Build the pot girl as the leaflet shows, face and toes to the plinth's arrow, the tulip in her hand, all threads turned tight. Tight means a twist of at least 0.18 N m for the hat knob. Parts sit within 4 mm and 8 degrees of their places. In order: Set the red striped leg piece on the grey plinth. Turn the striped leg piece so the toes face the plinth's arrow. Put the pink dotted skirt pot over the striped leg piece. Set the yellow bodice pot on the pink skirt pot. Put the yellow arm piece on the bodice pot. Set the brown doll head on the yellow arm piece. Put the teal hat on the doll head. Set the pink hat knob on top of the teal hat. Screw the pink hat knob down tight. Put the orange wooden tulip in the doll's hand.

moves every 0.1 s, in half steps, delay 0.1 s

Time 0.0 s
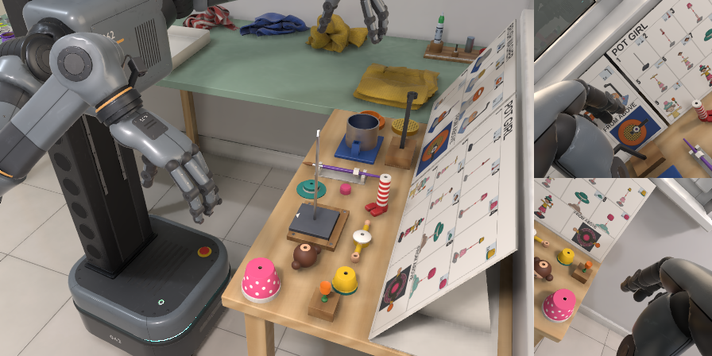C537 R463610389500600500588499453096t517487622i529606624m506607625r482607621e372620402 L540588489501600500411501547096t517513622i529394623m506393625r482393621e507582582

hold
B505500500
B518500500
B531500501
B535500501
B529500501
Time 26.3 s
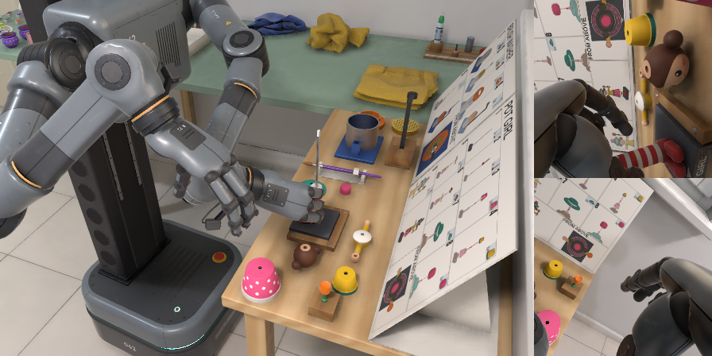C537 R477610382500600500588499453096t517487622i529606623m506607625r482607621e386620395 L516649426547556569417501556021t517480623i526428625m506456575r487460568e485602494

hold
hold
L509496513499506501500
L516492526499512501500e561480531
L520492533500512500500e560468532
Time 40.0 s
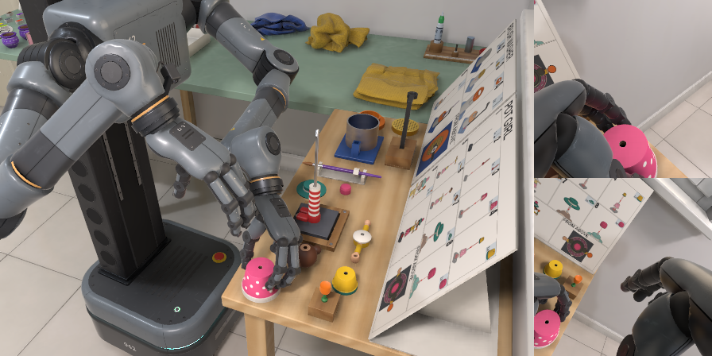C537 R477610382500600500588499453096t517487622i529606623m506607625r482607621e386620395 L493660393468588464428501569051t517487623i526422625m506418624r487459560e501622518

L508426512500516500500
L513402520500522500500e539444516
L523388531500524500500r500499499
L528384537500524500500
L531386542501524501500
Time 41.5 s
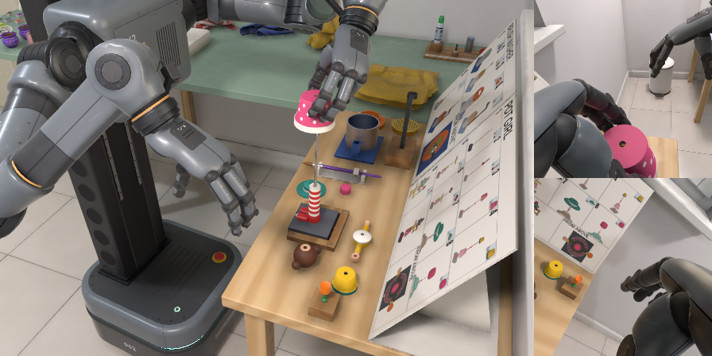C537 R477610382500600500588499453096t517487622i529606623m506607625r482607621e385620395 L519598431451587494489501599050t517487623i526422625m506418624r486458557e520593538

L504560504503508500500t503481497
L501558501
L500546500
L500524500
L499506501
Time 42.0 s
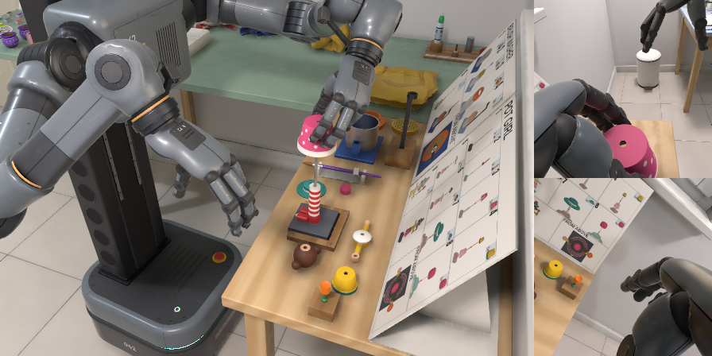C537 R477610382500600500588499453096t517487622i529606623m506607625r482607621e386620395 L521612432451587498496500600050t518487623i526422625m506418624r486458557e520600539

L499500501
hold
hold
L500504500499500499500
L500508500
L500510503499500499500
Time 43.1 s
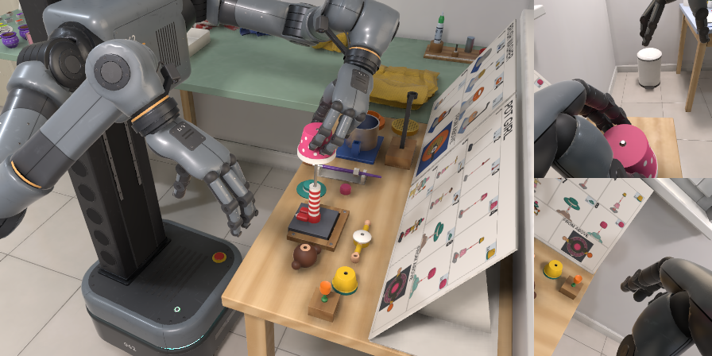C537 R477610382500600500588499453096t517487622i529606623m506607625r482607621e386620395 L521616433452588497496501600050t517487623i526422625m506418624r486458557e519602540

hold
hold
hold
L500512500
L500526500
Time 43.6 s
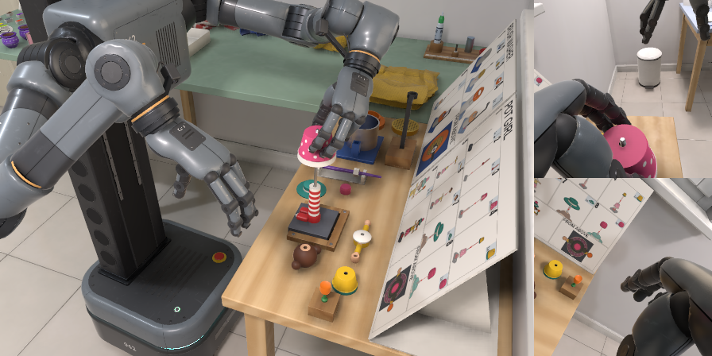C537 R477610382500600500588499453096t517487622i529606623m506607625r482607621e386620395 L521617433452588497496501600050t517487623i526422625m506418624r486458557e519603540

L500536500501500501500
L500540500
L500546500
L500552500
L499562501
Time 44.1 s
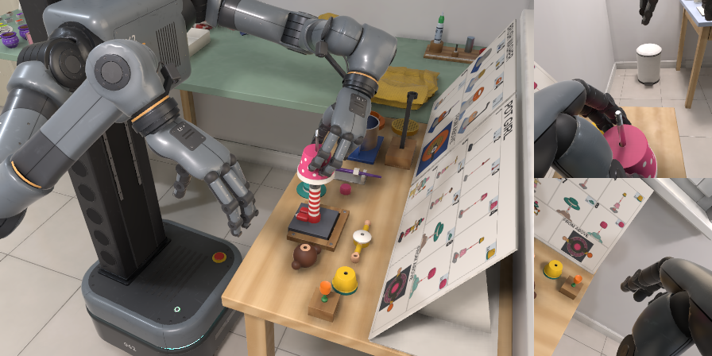C537 R477610382500600500588499453096t517487622i529606623m506607625r482607621e386620395 L521630433451587498496500600050t517487623i526422625m506418624r486458557e518609541

L500566500e494524508
L500562500e494520505
L500552500
L499536501t503481498
L499520501t502486499i500507499m500508499
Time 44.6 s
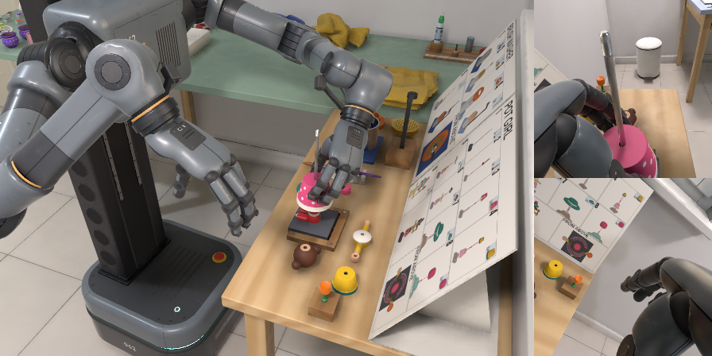C537 R477610382500600500588499453096t517487622i529606623m506607625r482607621e386620395 L521644433451587498496500600050t517487623i526422625m506418624r486458557e516614542

L500510500t500495500i500502500m500503500
L500504500t499500500i500499500m500499500
L500502500t499501500i500498500m500498500
Lt500501500i500498500m500498500
Lt500502500i500498500m500498500
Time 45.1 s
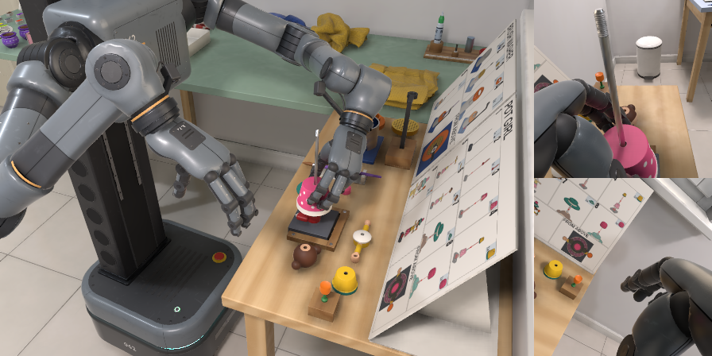C537 R477610382500600500588499453096t517487622i529606623m506607625r482607621e385620395 L520647433451587498496500600055t517489624i527420625m506416625r486458557e516616543

Lt500505500i501493500m500495500r500501502
Lt500510500i501490500m500491500r500501505
Lt500507500m500494500r500501505
Lt500503500m500498500r500501506
Lr500501505
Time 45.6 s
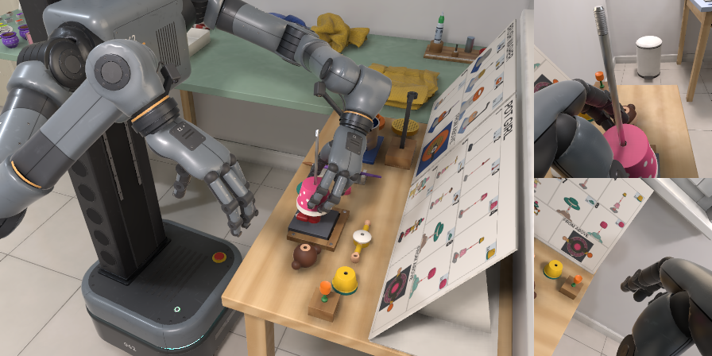C537 R477610382500600500588499453096t517487622i529606623m506607625r482607621e385620395 L520647433451587498496500600072t517498624i528410625m506408625r487459562e516616542

L510490505500492500500
L522476509500482500500r500500502
L535464514500472500500
L542458516500464500500i500501500m500501500r500500501
L532450514500462500500t500496500i500504500m500505500
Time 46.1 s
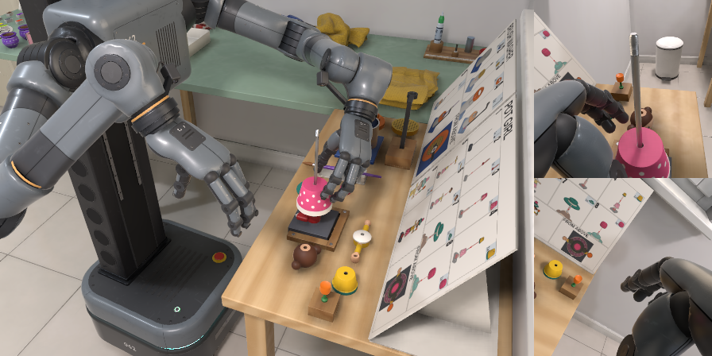C537 R477610382500600500588499453096t517487622i529606623m506607625r482607621e385620395 L528639435453587488476500597072t517498624i528409625m506409625r487460566e518614549

L514442509501464499500i500504500
L486426499500464497500t500496500i500505500m500505500
L461410490500462497500t500496500m500503500
L440404479501458499500t500501500i500500499m500501500
L428408469501456499500t500495500i500502500m500503500r500500499
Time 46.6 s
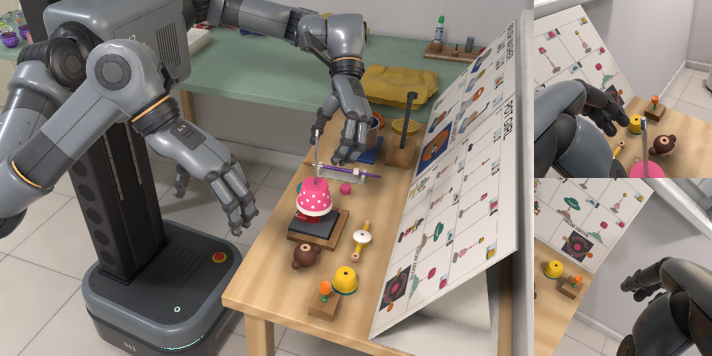C537 R477610382500600500588500453096t517487622i529606623m506607625r482607621e386620395 L524620434460588474446501584061t517493624i527415625m506415625r487460567e520609554

L425426457501456499500t500498500i500501500m500501500r500501500
L428448449503454497500t500495500i500504501m500503500r500500499
L444482445503456497500t500500499i500501500m500499500r500500501
L464514443501458499500t500501500i500499500
L485548443501458499500e477498434
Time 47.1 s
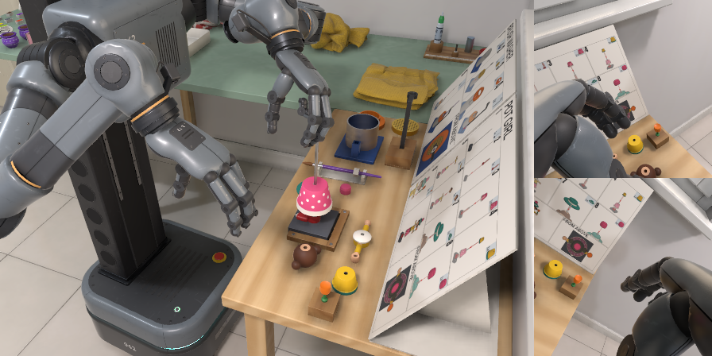C537 R477610382500600500588499453096t517487622i529606623m506607625r482607621e386620395 L507607421476589462416501555056t517489623i527417625m506417625r487460567e519600538

L507578442501458499500i500499500
L525598447501460499500
L537604455501464499500
L551606464500468500500e473528465
L559606473500470500500
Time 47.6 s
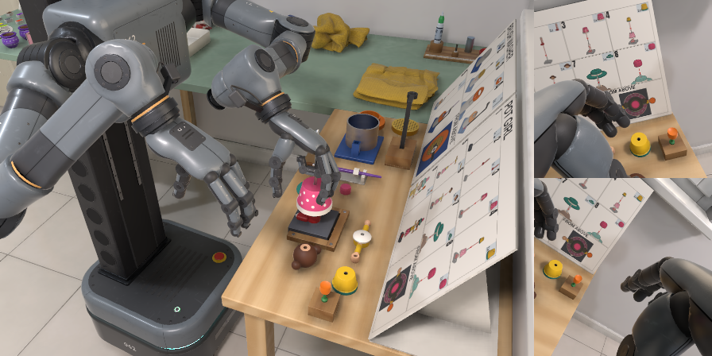C537 R477610382500600500588499453096t517487622i529606623m506607625r482607621e386620395 L512630406492590458402501521059t517491624i527416625m506416625r487460567e511604521

L564600481501474499500
L566592486501476499500
L557570491500480500500
L541548497500486500500
L524526500500492500500
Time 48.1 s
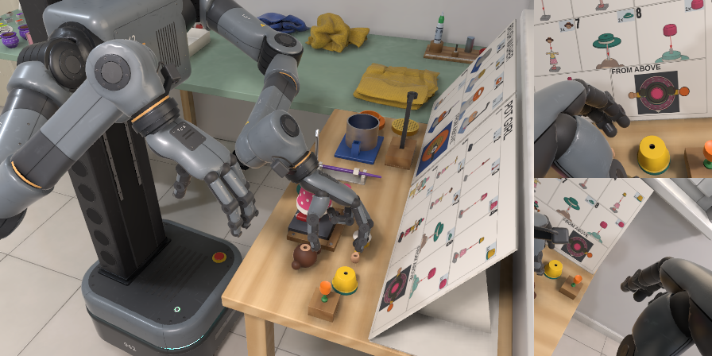C537 R477610382500600500588499453096t517487622i529606623m506607625r482607621e386620395 L529653402502591458400502499059t517491624i527416625m506416625r487460567e504611514

hold
hold
L500508489
L500516476
L500518470
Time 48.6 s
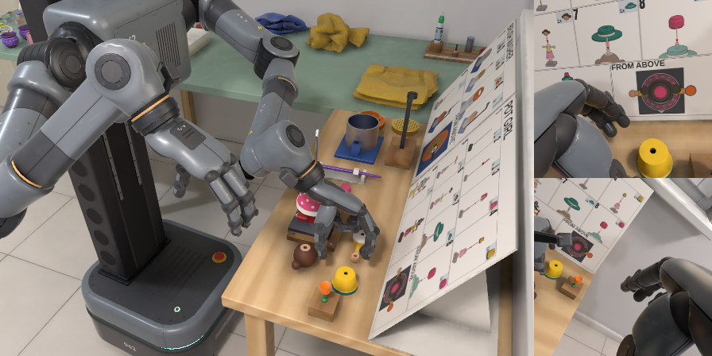C537 R477610382500600500588499453096t517487622i529606623m506607625r482607621e386620395 L531656400503591458400502497059t517491624i527416625m506416625r487460567e502612512

L500518473t500498500i500503500m500503500e474492472
L501520480t500496500i500505500m500505500e480490478
L501518486t500495500m500505500e484494482
L499518490t500496500i500505500m500505500e486496485
L500516492t500496500i500504500m500504500e489496488
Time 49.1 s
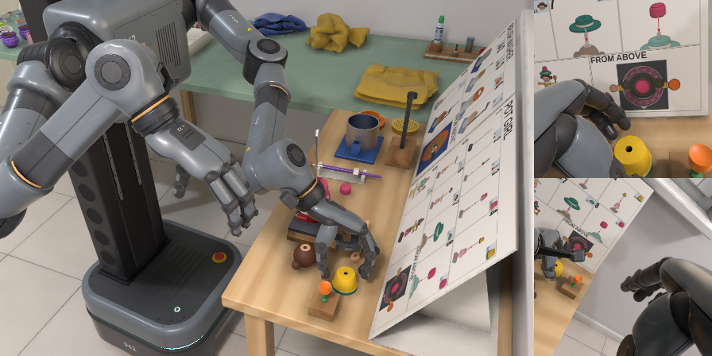C537 R477610382500600500588499453096t517487622i529606623m506607625r482607621e386620395 L531662394503591458400502497049t517487624i526421625m506421625r487460567e494610504

Lt500496500m500503500
Lt500499500i500501500m500501500
Lt500494499i500504499m500504499r500500498
Lt500499500i500501500m500501500r500500499
Lt500494499i500503500m500503499r500500498
L500502500t500497500i500504500m500504500r500500501
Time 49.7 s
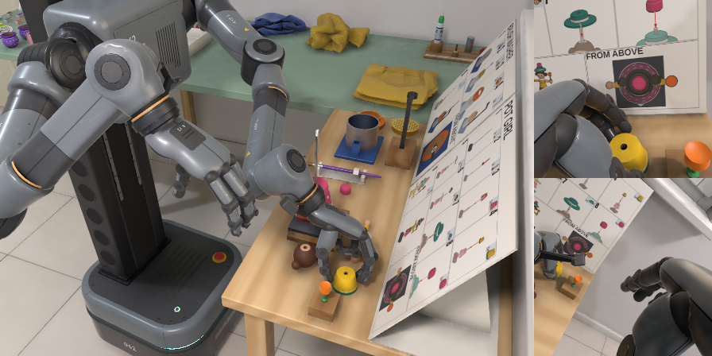C537 R477610382500600500588499453096t517487622i529606623m506607625r482607621e386620395 L531663393503591458400502497039t517481623i526425624m506426624r487460566e494610503

L500504500t500496500e500492497
Lt500502500i500504500m500499500
Lt500498500i500501500m500501500
Lt500491499i500502500m500504499r500500498
Lt501485497i500504499m500507498r500500497
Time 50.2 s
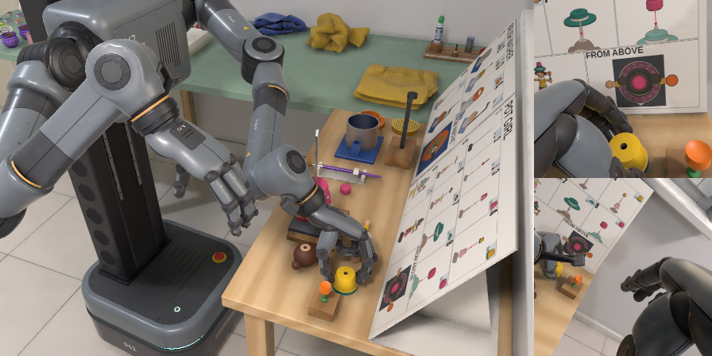C537 R477610382500600500588499453096t517487622i529606623m506607625r482607621e385620395 L531663393503591458400502497035t517479624i526429625m506428624r487460566e494609503

Lt501488498m500505499r500500497
Li500505499m500506499r500500497
L501498499t501489498r500500497
L500480500500504500500t501488497i500506499m500507498r500500497e515484505
L494456503500510500500t501487497r500500497e535464517
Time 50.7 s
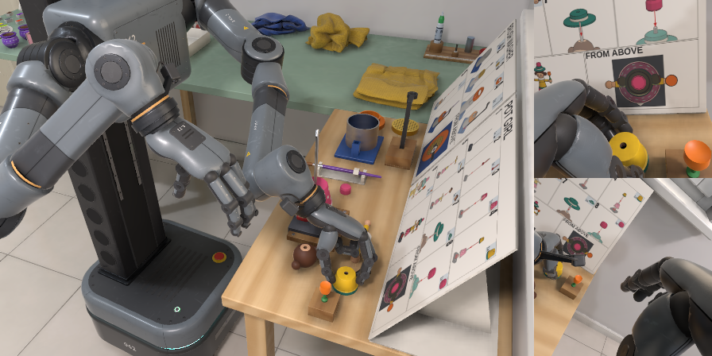C537 R477610382500600500588499453096t517487622i529606623m506607625r482607621e385620395 L531663393503591458400502497033t517478623i526429624m506428625r487460562e494609503

L483424508500516500500t501485497i499508499m500509498r500500497e547456527
L473400514500524500500e554452538
L465386521501528501500r500499498e553446546
L463382528501530501500e548456549
L465382535500534500500
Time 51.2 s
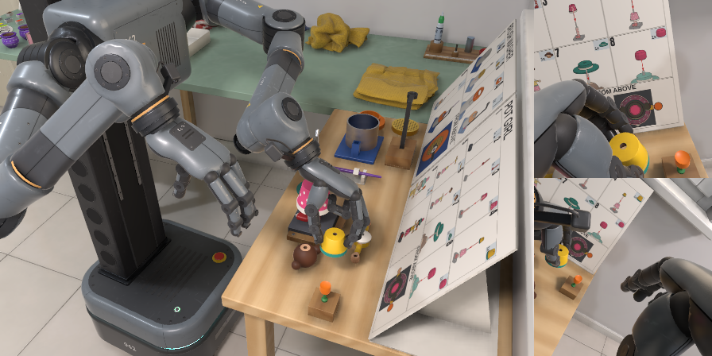C537 R477610382500600500588499453096t517487622i529606623m506607625r482607621e385620395 L524639397495591459401502517032t517478623i526430625m506429625r487459558e506597511

L469386543500536500500m500508497r500499499
L474388554501540501500
L479394566501544501500e538458577
L490406580499548501500
L502424591500552503500
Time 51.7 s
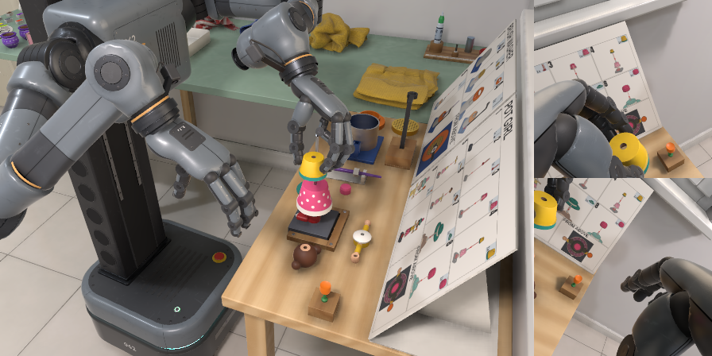C537 R477610382501600500588499453096t517487622i529606623m506607625r482607621e386620395 L516609411481591463414502551032t517478623i526430625m506429624r487458557e517587529

L517456593501554501500
L526484587500552500500
L523512560500540500500
L516530532501528501500
L508540512501516501500
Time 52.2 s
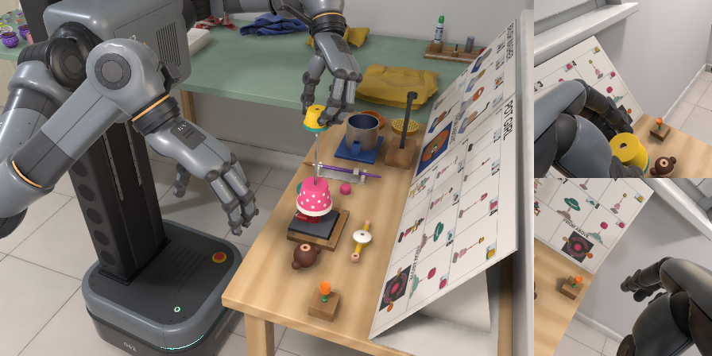C537 R477610383500600500588499453096t517487622i529606623m506607625r482607621e386620395 L520603432467591474443503582032t517478623i526430625m506429624r487458557e523587552

L503540503
L500526500e500508506
L499508501e500498503
Le500500503
L500500500
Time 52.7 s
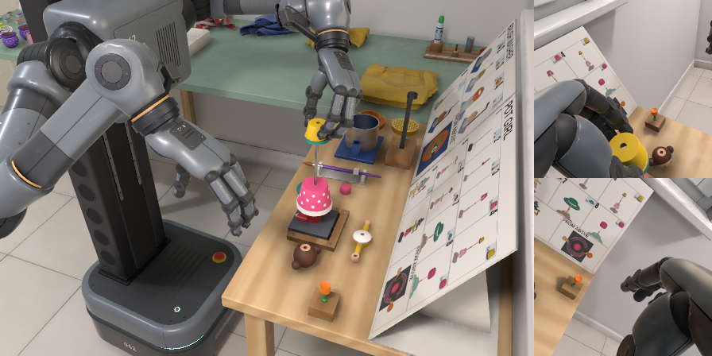C537 R477610382500600500588499453096t517487622i529606623m506607625r482607621e386620395 L521610433466591476447502585032t517478623i526430625m506429624r487458557e523590554

L501502499
L501504499
L499508499
L499510499500498497500
L500510500
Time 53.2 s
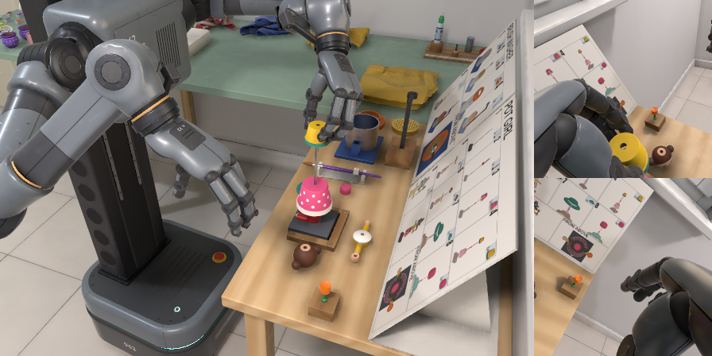C537 R477610382500600500588499453096t517487622i529606623m506607625r482607621e386620395 L521612433466591476446502584032t517478623i526430625m506429624r487458557e523591554

L500508500500500500500
L500508500
L500510500
L500510500
hold
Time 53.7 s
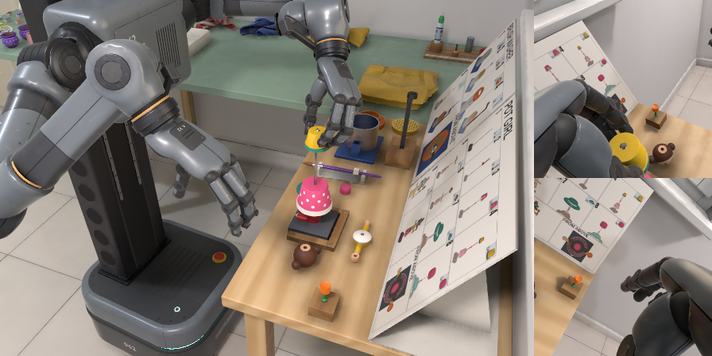C537 R477610382500600500588499453096t517487622i529606623m506607625r482607621e386620395 L521614433466591476446502584032t517478623i526430625m506429624r487458557e523592554

hold
hold
L500512500
L500528500
L500536500499500501500
L501538501
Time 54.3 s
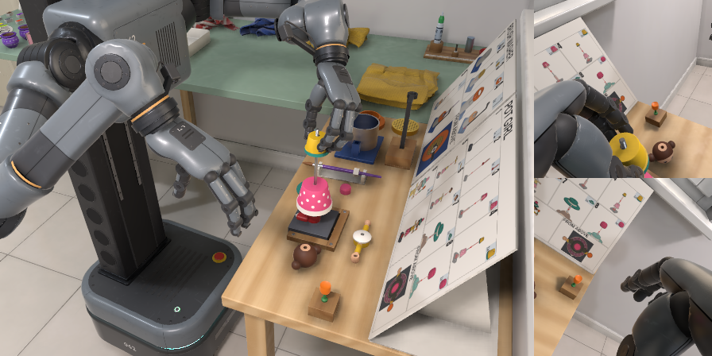C537 R477610382500600500588499453096t517487622i529606623m506607625r482607621e386620395 L521618433467591476446502584032t517478623i526430625m506429624r487458557e523594555

L501546501499500501500
L500556500e497522506
L500556500e497520506
L500548500
L499536501
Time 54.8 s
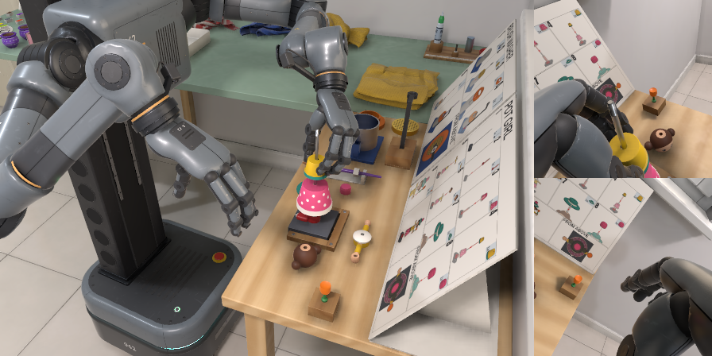C537 R477610382500600500588499453096t517487622i529606623m506607625r482607621e386620395 L521631433466591476446502584032t517478623i526430625m506429624r487458557e522600556

L500522500t501488498i500505499m500506499r500499500
L501510501t500496500i500502500m500502500r500499500
L501504501t500501500i500499500m500499500r500501500
Lt500501500i500499500r500501500
L500502500t500502500i500498500m500498500
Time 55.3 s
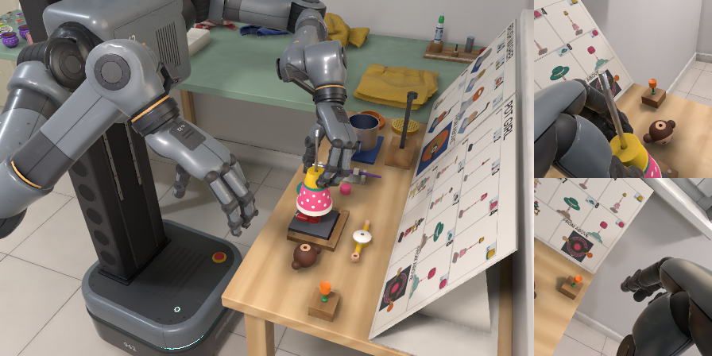C537 R477610382500600500588499453096t517487622i529606623m506607625r482607621e386620395 L521637433466591475446503584034t517480624i526429625m506428625r486458557e521603557

Lt500502500i500498500m500498500
Lt500505500i501493500m500494500r500500502
Lt500507500i501491500m500492500r500501505
Lm500494500r500501505
Lt500503500r500501506
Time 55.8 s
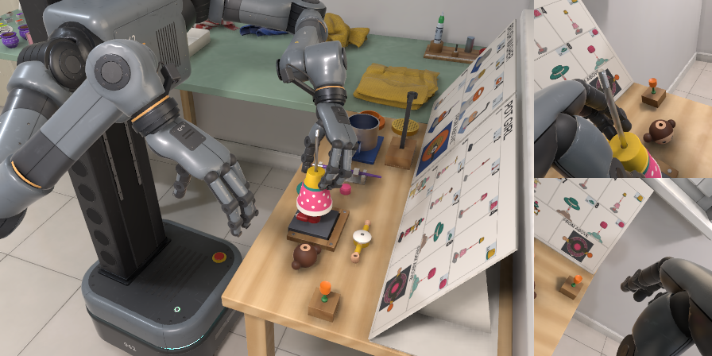C537 R477610382500600500588499453096t517487622i529606623m506607625r482607621e386620395 L521637433466591476446502584049t517486624i526421625m506420625r487459560e521603557

Lr500501505
L504494504
L514484509500502500500r500500502
L523474514
L532466520500502500500
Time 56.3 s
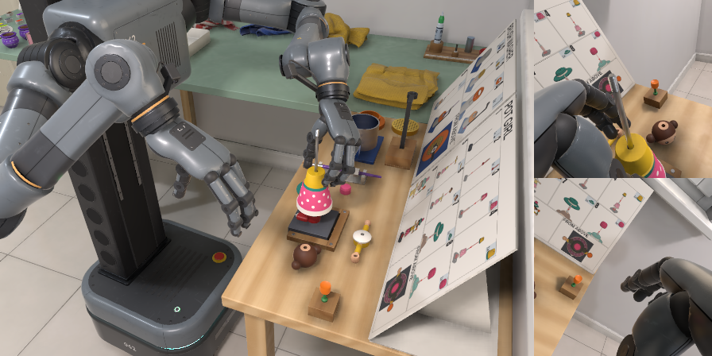C537 R477610382500600500588499453096t517487622i529606623m506607625r482607621e386620395 L523635434466591476447502585053t517488624i527419625m506419625r487460566e522602557

L530466518500504500500
L523472514
L512482508
hold
hold
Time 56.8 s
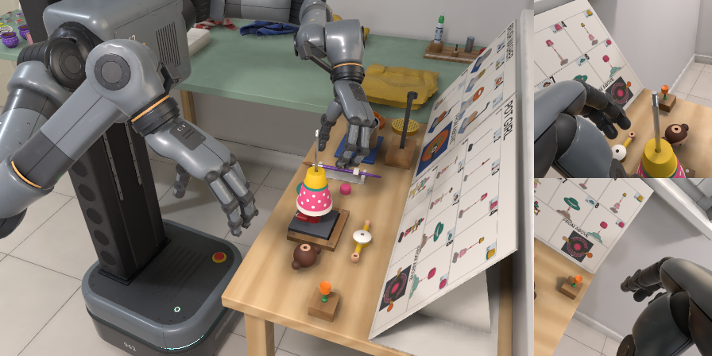C537 R477610382500600500588499453096t517487622i529606623m506607625r482607621e386620395 L529628438465591476448503586053t517488624i527419625m506419625r487460566e522598560

hold
Lt500501500i500499500m500501499
Lt500506501i501492501m500514494
Lt500515500i502483500m500526480
Lt500521499i502480499m500531463
Lt500518498i501485498m500522463
Lm500510473
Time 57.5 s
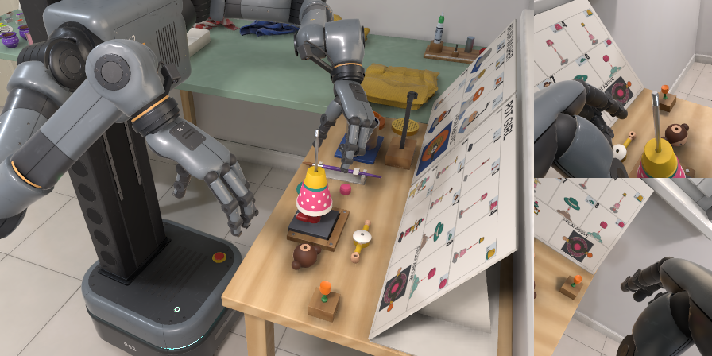C537 R477610382500600500588499453096t517487622i529606623m506607625r482607621e386620395 L529628438465591476448502586067t517508623i529397624m506453588r487460566e522598560

Lt500505499m500503488
Lm500501494
hold
Lt501499500m500500499
L507508496t500494502i499506501
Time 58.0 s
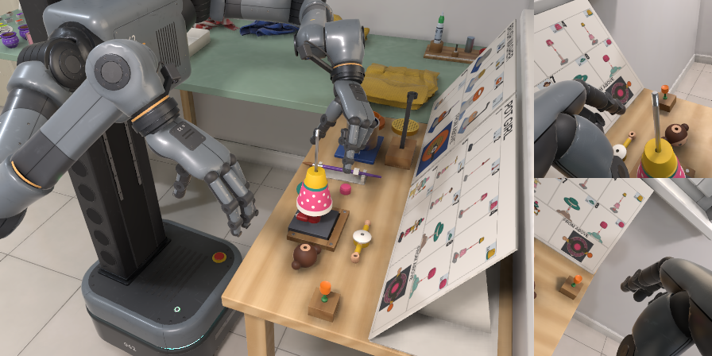C537 R477610382500600500588499453096t517487622i529606623m506607625r482607621e386620395 L529628438465591476448502586071t516513622i529395624m506456575r487460566e522598560

L516520491500502500500t500488502i499511501
L529540484501504499500t500486501i499512500
L542558475t500489500i499511500
L554572467503504497500t500491500i499512500
L560580464503504497500t500495500i500506500e492518442
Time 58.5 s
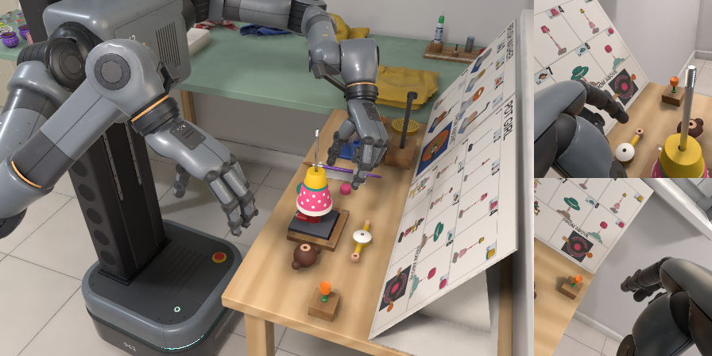C537 R477610382500600500588499453096t517487622i529606623m506607625r482607621e386620395 L539640433465592479451501587045t517496624i527413625m506456575r487460566e521603552

L558578466502504496500t500495500i500505500
L555570468502504496500t500496500i500503500
L544556473
L529538481500502497500t500498500
L516520491t500498500
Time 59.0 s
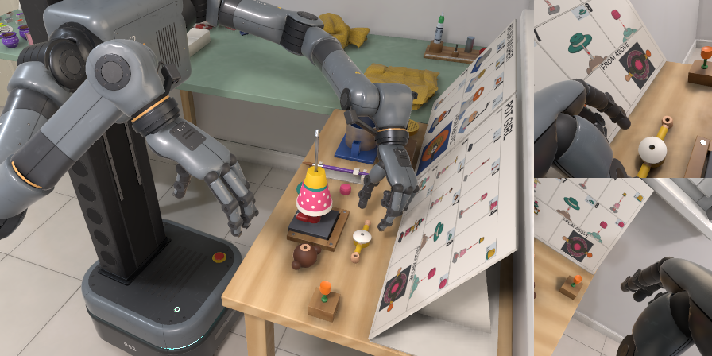C537 R477610382500600500588499453096t517487622i529606623m506607625r482607621e386620395 L551657425466592482454500589037t517491624i527419625m506456575r487460566e518607538

L507506496t500501500i500502500
Lt500495500i499507500m500500498r500500499
Lt500500499i500501500m500500499r500500501
Lt500499500i500498500m500500501r500500501
L490506495m500500501
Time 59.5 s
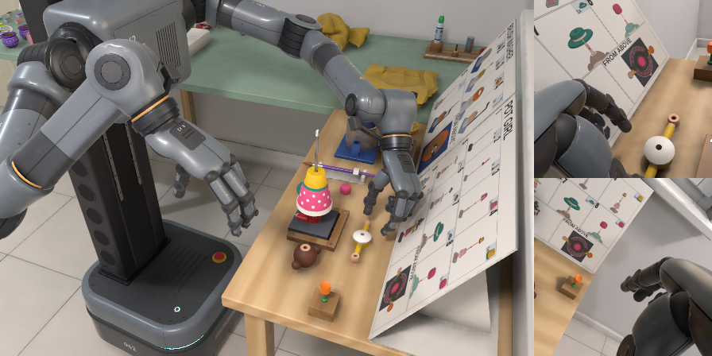C537 R477610382500600500588499453096t517487622i529606623m506607625r482607621e386620395 L552659425467593482454501589032t517488623i526422625m506456574r487460567e517608535

L476514489i500498500
L471520486
L475522488t500499500i500501500
L483522491t500495500i500505500
L486522494
